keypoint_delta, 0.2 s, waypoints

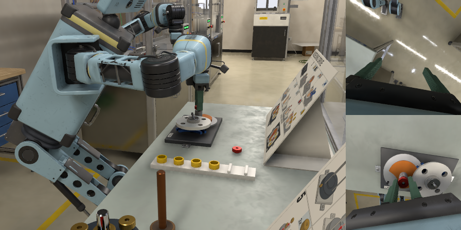R 87 343 1120, -1 100 0, 9 0 -100, 26. L 10 247 1582, 0 100 1, -6 -1 100, 110. Base. Camera 422, 0 32 95, 100 1 0

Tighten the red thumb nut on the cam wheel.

R499500499528500483472500519 L500500501500501499500498499 B500500500
